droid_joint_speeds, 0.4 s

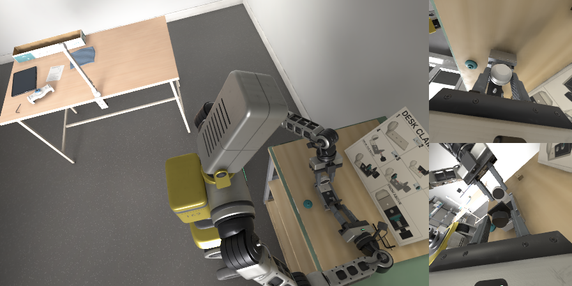R joints 29 26 -20 68 -72 93 -60, 452 -121 74, -16 96 -23, 88 4 -48, 44. L joints 53 22 -59 95 -112 83 152, 446 -2 77, 2 -42 -91, 100 4 0, 44. Torso joints 458. Base. Camera 42 -331 1106, 0 52 -86, 97 -20 -11

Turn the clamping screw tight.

[-0.50, -0.04, 0.39, 0.57, -0.24, -0.46, -1.98, 0.60, 0.00, 0.00, 0.00, 0.00, 0.00, 0.00, 0.00, 0.70, 0.000, 0.000, 0.000, 0.000]
